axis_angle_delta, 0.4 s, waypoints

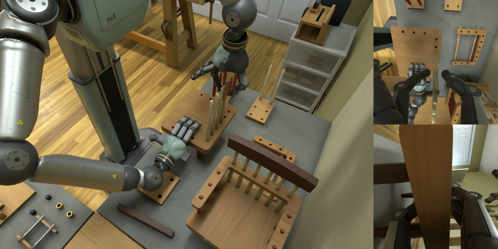R 427 -68 133, 1 100 1, -1 -1 100, 20, tips 0 -19 145, 23 18 146, 0 18 146, -23 18 146. L 505 -7 304, 1 0 -100, 100 -3 1, 22, tips 0 21 145, 23 -103 129, 0 -18 147, -23 -103 129. Base. Camera 694 -522 823, -33 52 -79, 84 54 0

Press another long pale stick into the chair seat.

right position: -0.2 -0.1 -0.6; rotation: -0.57 0.79 0.23 0.8; gripper: 0.5; thumb: 0.0 2.6 -1.2; index: 0.0 -2.2 -1.0; middle: 0.0 -1.9 -0.8; ring: 0.0 -2.2 -1.0
left position: 1.2 5.5 3.0; rotation: 0.02 0.01 -1.00 5.5; gripper: 2.2; thumb: 0.0 0.0 0.0; index: 0.0 0.0 0.0; middle: 0.0 0.0 -0.1; ring: 0.0 0.0 0.0
base: 0.0 0.1 0.0
